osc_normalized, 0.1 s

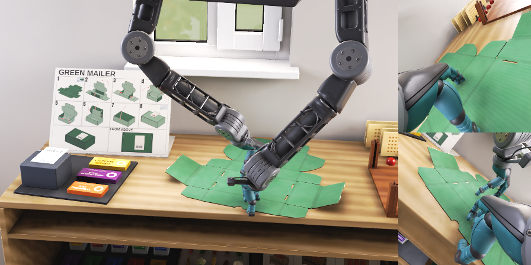R -145 -59 -2, 8 3 -100, 92 38 8, 29, tips 15 17 107, 16 78 108, 6 44 74, -10 40 66. L 69 -32 15, 3 -2 -100, -87 48 -4, 96, tips 15 14 121, 24 -106 124, 6 -106 125, -10 -40 66. Base. Camera -1631 -410 867, 88 30 -38, 32 -95 1

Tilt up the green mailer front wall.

[0.009, -0.001, 0.000, 0.000, 0.000, 0.000, 0.35, 0.007, -0.001, 0.002, 0.000, 0.000, 0.000, 0.000, 0.000, 0.000, 0.000, 0.000, 0.000, 0.000, 0.000, 0.000, 0.000, 0.000, 0.000, -0.87, 0.000, 0.000, 0.000, 0.000, 0.000, 0.000, 0.000, 0.000, 0.000, 0.000, 0.000, 0.000, 0.000, 0.000, 0.000]
